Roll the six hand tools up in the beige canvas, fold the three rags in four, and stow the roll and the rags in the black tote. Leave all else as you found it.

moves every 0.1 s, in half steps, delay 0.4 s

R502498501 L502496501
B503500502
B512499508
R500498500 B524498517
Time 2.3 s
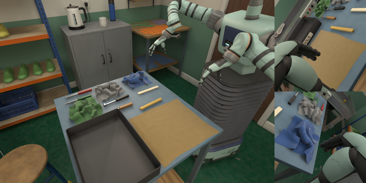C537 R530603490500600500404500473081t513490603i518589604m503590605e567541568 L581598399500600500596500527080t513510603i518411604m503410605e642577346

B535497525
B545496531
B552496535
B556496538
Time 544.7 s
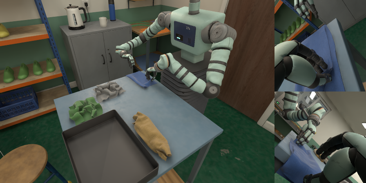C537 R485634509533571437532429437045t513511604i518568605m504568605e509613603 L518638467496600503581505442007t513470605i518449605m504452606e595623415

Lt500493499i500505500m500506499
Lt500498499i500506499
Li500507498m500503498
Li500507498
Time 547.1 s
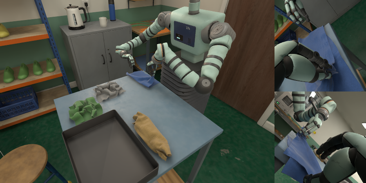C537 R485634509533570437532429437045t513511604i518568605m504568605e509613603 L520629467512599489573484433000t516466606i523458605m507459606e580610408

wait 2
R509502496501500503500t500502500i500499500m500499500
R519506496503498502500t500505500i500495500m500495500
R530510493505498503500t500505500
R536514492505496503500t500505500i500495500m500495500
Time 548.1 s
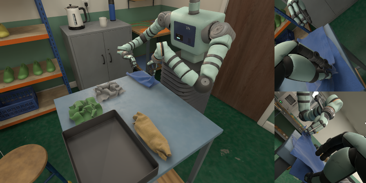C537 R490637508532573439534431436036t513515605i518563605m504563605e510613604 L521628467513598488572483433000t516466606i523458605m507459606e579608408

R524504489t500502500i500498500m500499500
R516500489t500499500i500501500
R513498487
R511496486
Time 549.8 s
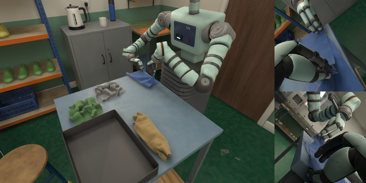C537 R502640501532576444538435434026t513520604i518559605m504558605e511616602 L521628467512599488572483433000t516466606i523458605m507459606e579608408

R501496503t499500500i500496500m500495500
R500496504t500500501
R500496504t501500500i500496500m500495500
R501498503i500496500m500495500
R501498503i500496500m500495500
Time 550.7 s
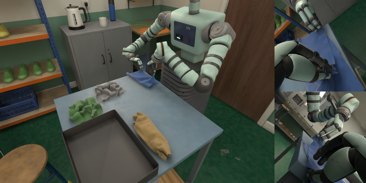C537 R501639502532576444538435434019t513520604i518552605m504550605e511615603 L521628467512599488572483433000t516466606i523458605m507459606e579608408

Ri500495500m500495500
Ri500495500m500495500
Ri500494499m500495500
Ri500494498
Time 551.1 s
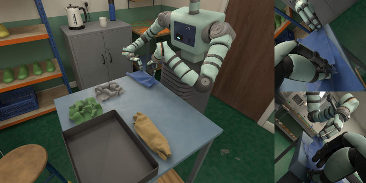C537 R501639502532576444538435434014t513520604i518547605m504545605e511615603 L521628467512599488572483433000t516466606i523458605m507459606e579608408

Rt500508499m500498499
Rt501516496i499493497m500496497
Rt501522493i498491495m500495496
Rt501519494i498490495m501495497
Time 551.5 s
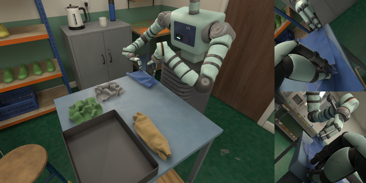C537 R501639502532576444538435434008t513520604i518541605m504539606e511615603 L521628467512599488572483433000t516466606i523458605m507459606e579608408

hold
Rt501518494i497489495
Rt502518494i497488494
hold
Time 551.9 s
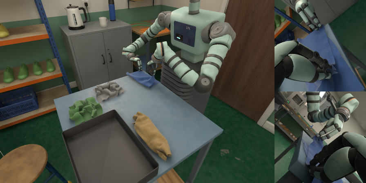C537 R501638502532576444538435434000t513528603i519537604m503535603e511615603 L521628467512599488572483433000t516466606i523458605m507459606e579608408

Rt502519493
L504498500
R501492498 L509502496497504498500
R499488497 L515506495496508495500
R495484497 L519508493494510494500e506502499
R495484497 L521510492494510494500e508504498
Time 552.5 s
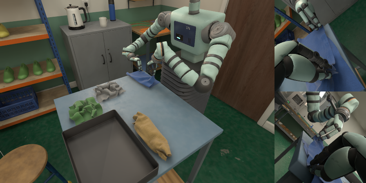C537 R501638502532576444538435434000t513529604i518538604m503535604e511615603 L521628467512599488572483433000t516466606i523458605m507459606e579608408

R495486497i498488494 L522514495496510495500
R495488497 L521516497497508498500
R495492497 L517514496498506499500
R497494498 L511510497500504500500
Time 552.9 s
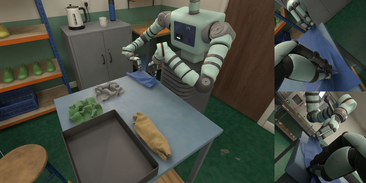C537 R500637501532576444538435434000t512530604i518537604m503536604e510614603 L523630466515598485568479430000t516466606i523458605m507459606e579608407

L507504500
hold
hold
hold
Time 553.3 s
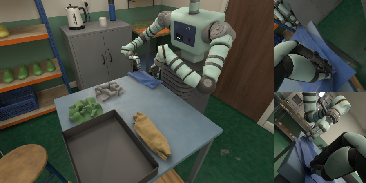C537 R499635500532576444538435434000t511532603i517536603m503536604e509613602 L527633465516597481563475426000t516466606i523458605m507459606e582609407

R502496508502498501500i499494496m501498497
R501496517503496502500t504507497i500500499m501503499
R501496522503496502500t503492501i502516503m500514501
R502498523503496502500t503478503i501527503m500526502
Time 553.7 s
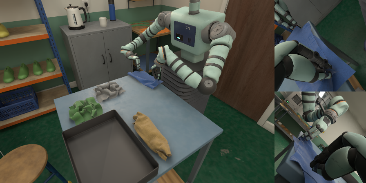C537 R498635500532576444538435434000t510534602i517535603m503537605e508613602 L528634465516597481562476426000t516466606i523458605m507459606e583610407

R508504514t502476503i500527502m500524501
R513510506502498501500i499518500
R517514499i499508499m501507499
R519516496
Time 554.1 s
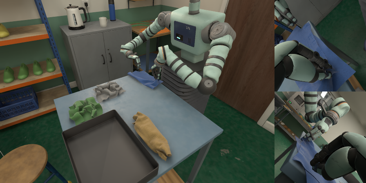C537 R498634504532578446540437434000t511535602i518540604m503543604e508611604 L528634465516597481562476426000t516466606i523458605m507459606e583610407

R518516495
R517514492
R516512489
R512510489
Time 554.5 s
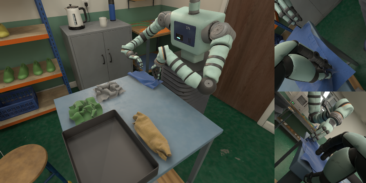C537 R500637505533579448542438433042t513512605i518567606m503566605e510612605 L528634465516597481562476426000t516466606i523458605m507459606e583610407

R509510489
R508508491
R506506494
R504506498
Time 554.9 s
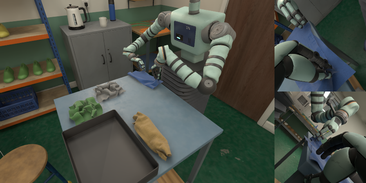C537 R504641504533579448542438433045t513511605i518568605m503568605e512614604 L528634465516597481562476426000t516466606i523458605m507459606e583610407

R503504499
hold
hold
R499498506 L498496503
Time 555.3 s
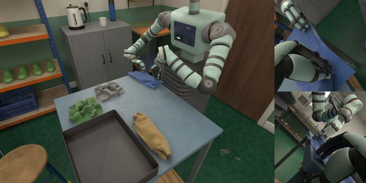C537 R505643502533579448542438433045t513511605i518568605m503568605e512616602 L528634465516597481562476426000t516466606i523458605m507459606e583610407

R495498511 L494494510
R492498516m500498500 L493492515
R491498518i500499500 L492492516
R490498520 L489492517
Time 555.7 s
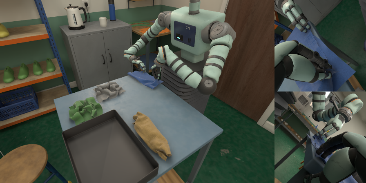C537 R505644502533578447542438434045t513511605i518568605m503569605e513616602 L528634465516597481562476426000t516466606i523458605m507459606e583610407

R491498518 L490492515
R491498514m500497500 L491492514
R493498512 L494494510
L499496506
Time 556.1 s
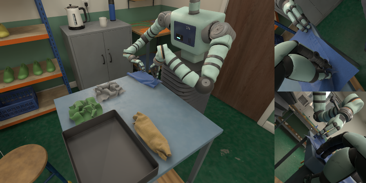C537 R503644505533579447542438433046t513511605i518568605m503569605e513615604 L526633468516597481562476426000t516466606i523458605m507459606e580609408

Rm500497500
hold
hold
hold
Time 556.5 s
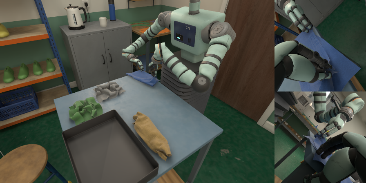C537 R501644508533578447542438434045t513511605i518568605m503568605e513614606 L524632471516597481562475426000t516466606i523458605m507459606e576608410

hold
hold
Rm500496499
hold
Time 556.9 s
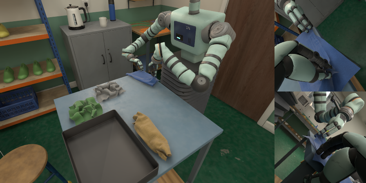C537 R501644509533579447542438434045t513511605i518568605m503568606e513614606 L524632471516597481562476426000t516466606i523458605m507459606e576608410

hold
hold
hold
R503494499497500498500
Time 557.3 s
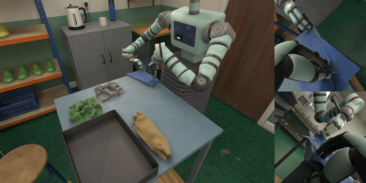C537 R501644509533578447542438434045t513511605i518568605m503568605e513614606 L524632471516597481562476426000t516466606i523458605m507459606e576608410

R505488496493500496500
R507484493490500494500m500499500
R509484489488500493500m500502501
R509486486488500493500
R509490489492500495500m500502500
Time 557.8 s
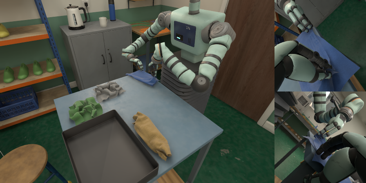C537 R501644509533578447541437434044t513511605i518567605m503566605e513614606 L524632471516597481562476426000t516466606i523458605m507459606e576608410

R506494494
R503496499498500499500
hold
hold
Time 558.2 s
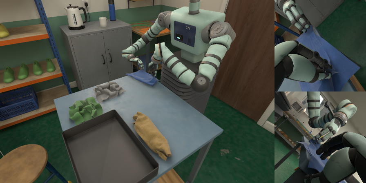C537 R502641506537571440538430440044t513511605i518567605m503566605e515617604 L524632471516597481562476426000t516466606i523458605m507459606e576608410

hold
Rt500504500i500496500m500496500
Rt500505500i500495500m500495500
Rt500505500i500495500m500495500
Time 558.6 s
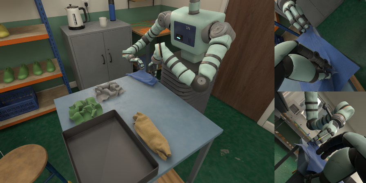C537 R502640506538569439537428441044t513511605i518567605m503567605e515617603 L524632471516597481562476426000t516466606i523458605m507459606e576608410

Rt500505500i500495500m500495500
Rt500505500i500495500m500495500
Rt500505500i500495500m500495500
Rt500505500i500495500m500495500
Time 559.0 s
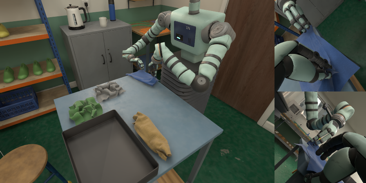C537 R502640506538569439537428441039t513513605i518564605m503564605e515617603 L524632471516597481562476426000t516466606i523458605m507459606e576608410

Rt500506500i500495500m500495500
Rt500506500i500495500m500495500
Rt500506500i500495500m500495500
Rt500506500i500494500m500495500
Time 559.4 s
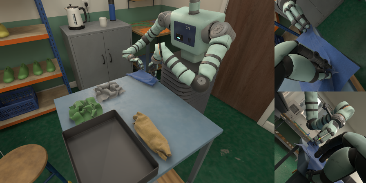C537 R502640506538569439537428441027t513519605i518558605m503558605e515617603 L524632471516597481562476426000t516466606i523458605m507459606e576608410

Rt500506500i500494500m500495500
Rt500506500i500494500m500495500
Rt500506500i500494500m500495500
Rt500507499i500494499m500495500
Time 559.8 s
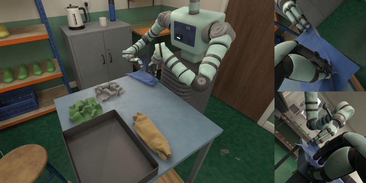C537 R502640506538569439537428441014t513526605i518552606m504552605e515617603 L524632471516597481562476426000t516466606i523458605m507459606e576608410

Rt500507499i500493498m500495500
Rt500508499m500494500
Rt500503499m500493499
Rt501513496i499493498m500495497
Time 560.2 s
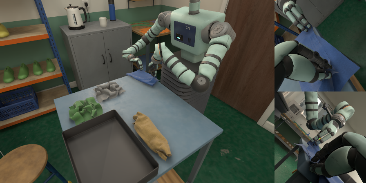C537 R502640506538569439537428441001t513532605i518545606m504546605e515617603 L524632471516597481562476426000t516466606i523458605m507459606e576608410

Rt502525491i498485494m501490495
Rt504535485i497480490m501487493
Rt504533485i498480490
Ri498481490
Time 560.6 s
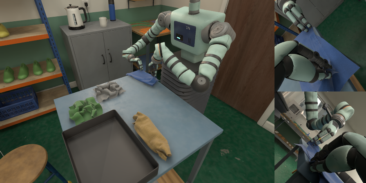C537 R502640506538569439537428441000t513532606i518543606m503543607e515617603 L524632471516597481562476426000t516466606i523458605m507459606e576608410

Rm499486492
R503498499
R501492498502500501500t504532485 L501492498502502501500
R501484498 L500488496503502502500
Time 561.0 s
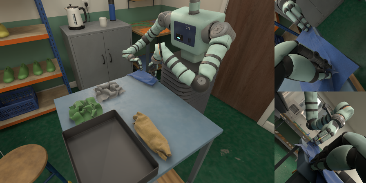C537 R502640506538569439537428441000t513536606i517541605m505544607e515617603 L524633471516597481562476426000t516466606i523458605m507459606e576608410

R500476496503500502500 L500484496504502505500
R499468494505500503500 L503480495506504506500e509506496
R499464494505500503500 L503476492507506507500e511506497
R498464496505500503500 L501478494507504507500
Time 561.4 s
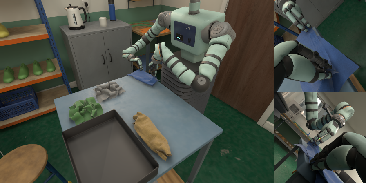C537 R502639505538570439537428441000t512536605i518540605m503542607e515617604 L523632471515597482562477425000t516466606i523458605m507459606e576608410

R499470497503500502500 L501482494507502504500
R501480498503500502500t504531485 L502488497503502502500
R501488498 L501492498502502501500
hold
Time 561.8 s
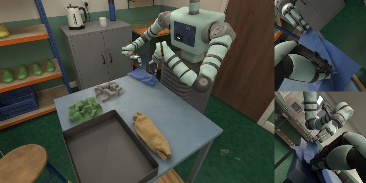C537 R502634505537572442539431439000t512536605i518541605m503542607e512614605 L523628470511598486561482422000t516466606i523458605m507459606e578609409

hold
hold
hold
hold
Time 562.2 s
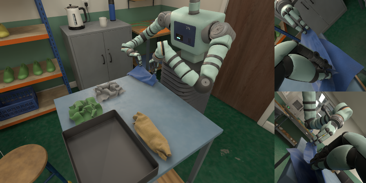C537 R501630504536574444540433437000t512537605i518541605m503542607e509611605 L523626469509599489560486421000t516466606i523458605m507459606e579609408

R500490496 L500490496
R496480491503500499500 L498482492502502501500
R493468489e473480495 L494474487504502500500
R491460485506500499500e468476491 L491466480507502500500
R488452478507500500500e462474486 L489458476509504501500
R485444474507500500500 L488452474509506501500
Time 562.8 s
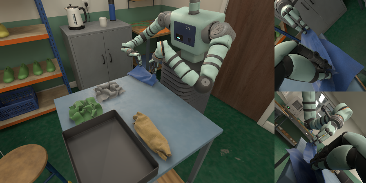C537 R501628504536574444540433437000t512537605i518541605m503542607e508611605 L523625469508599489559486421000t516466606i523458605m507459606e579607407

R484442476507500500500 L486450473509506501500
R484440476507500500500 L485450472509504501500
R484440476508500498500 L486450473509504501500e492478490
R484442473506500499500 L485448472509504501500
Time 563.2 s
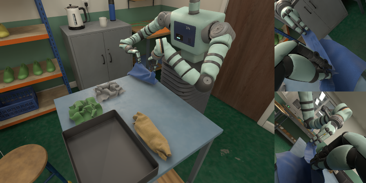C537 R498621500536576447539436434000t512537605i518541605m503542607e502606603 L520618465508599494558490419000t515466606i523458605m507459606e578604405

R481444474504502500500 L482450472507504500500
R477446473504502500500 L478452472504502500500
R474448474504500500500 L475450472
R472450473 L472450473
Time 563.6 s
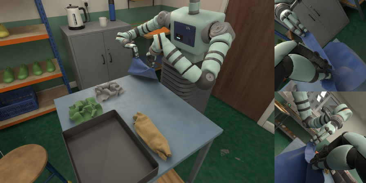C537 R494607494537580452539440430000t512537605i518541605m503542607e490597596 L516606458507600501554497416000t515466606i523458605m507459606e576596401

R470450472502500501500 L470450472
R469450474 L470450472
R469450474501500503500 L470452472e475466506
R470450472 L470452472e474468507
